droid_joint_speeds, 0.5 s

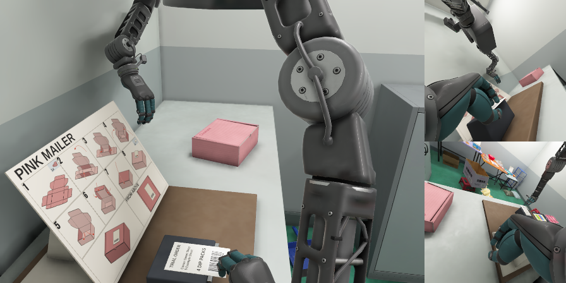R joints -44 68 -19 136 -120 48 110, 115 -217 995, 3 -7 -100, -28 96 -7, 13, tips 15 33 124, 21 61 125, 4 62 125, -13 62 122. L joints 0 50 -53 34 149 -108 -161, 128 415 902, -7 -75 -66, 6 65 -75, 14, tips 16 -34 123, 21 -63 124, 4 -65 125, -12 -67 122. Torso joints 610. Base. Camera 370 781 1358, -41 -82 -40, -90 44 1

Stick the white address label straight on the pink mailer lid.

[-0.01, 0.01, 0.01, 0.01, 0.00, 0.00, 0.01, 0.86, 0.000, 0.000, 0.000, 0.000, 0.000, 0.000, 0.000, 0.000, 0.000, 0.000, 0.000, 0.000, -0.19, -0.01, 0.35, 0.36, -0.16, 0.17, 0.20, 0.76, 0.000, 0.005, 0.001, 0.000, -0.002, 0.000, 0.000, 0.000, 0.000, 0.000, 0.000, 0.000, -0.003, 0.000, 0.000, 0.000]
